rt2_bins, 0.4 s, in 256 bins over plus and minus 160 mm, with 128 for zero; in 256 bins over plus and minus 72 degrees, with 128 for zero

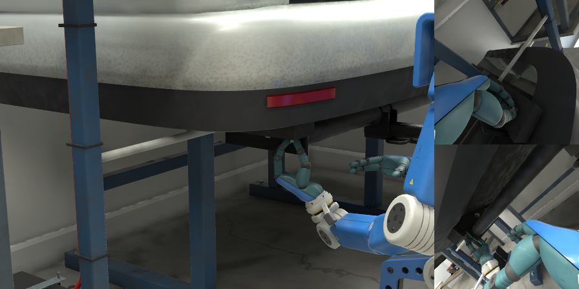R 346 47 97, 12 99 0, 99 -12 0, 96, tips 15 -12 123, 21 106 124, 4 106 125. L 450 245 188, -1 0 100, -95 -32 -1, 5, tips 16 -36 123, 23 -57 124, 5 -55 123. Base. Camera -427 1580 547, 62 -75 -22, -78 -63 -2

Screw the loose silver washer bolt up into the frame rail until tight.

0 128 128 128 128 128 128 0 128 128 128 128 128 128 128 128 128 129 128 127 128 129 212 255 128 130 129 129 126 129 128 127 129 128 128 128
